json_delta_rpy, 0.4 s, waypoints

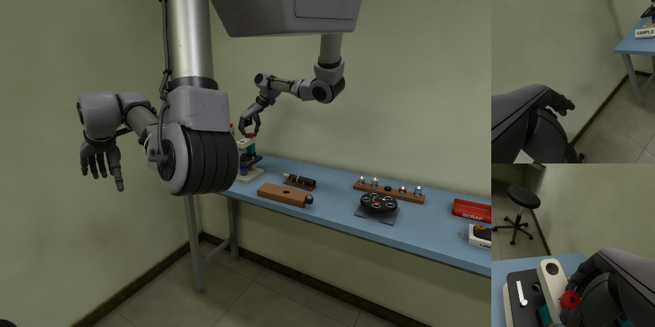R 487 -363 191, -1 -1 -100, 66 75 -2, 22, tips 14 28 124, 22 65 125, 5 65 125, -12 41 59, -27 38 54. L 330 300 255, 0 -1 -100, -99 14 -1, 96, tips 15 12 123, 26 -105 124, 5 -106 125, -16 -106 122, -40 -102 103. Base. Camera -405 537 561, 67 -64 -37, -71 -71 -4

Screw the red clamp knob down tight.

{"right": {"position": {"x": 1.5, "y": 0.6, "z": 0.0}, "rotation": {"roll": 0.1, "pitch": -0.7, "yaw": -51.9}, "grip": 0.07, "thumb": {"thumb_x": 2.0, "thumb_y": 14.2, "thumb_z": -3.9}, "index": {"index_x": -0.5, "index_y": -6.5, "index_z": -2.0}, "middle": {"middle_x": 0.0, "middle_y": -5.5, "middle_z": -2.0}, "ring": {"ring_x": 0.0, "ring_y": 1.0, "ring_z": -1.9}, "little": {"little_x": -0.1, "little_y": 1.2, "little_z": -2.3}}, "left": {"position": {"x": 0.0, "y": 0.4, "z": -0.3}, "rotation": {"roll": 0.2, "pitch": -0.2, "yaw": 0.1}}, "base": {"forward": 0.6, "left": 0.0, "turn_left": 0.0}}
